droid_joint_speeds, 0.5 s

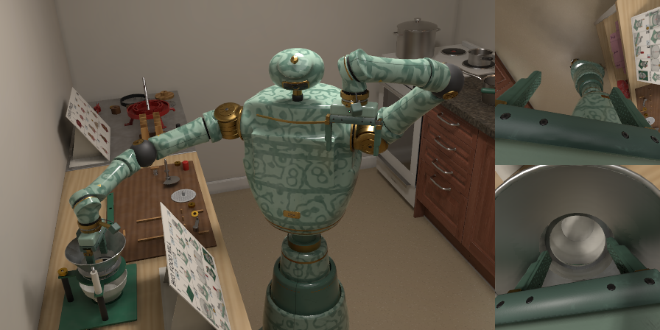R joints 75 56 -71 56 -133 104 -139, 527 -516 151, 0 0 -100, 96 28 0, 89. L joints 163 43 -120 102 -87 125 -173, 356 233 545, 7 0 -100, 0 -100 0, 110. Torso joints 386. Base. Camera 1592 453 1168, -82 -34 -47, -35 93 -6

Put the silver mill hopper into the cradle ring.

[-0.08, -0.03, 0.02, -0.05, 0.03, -0.10, 0.02, 0.14, 0.00, 0.00, 0.00, 0.00, 0.00, 0.00, 0.00, 0.00, 0.000, 0.000, 0.000, 0.000]
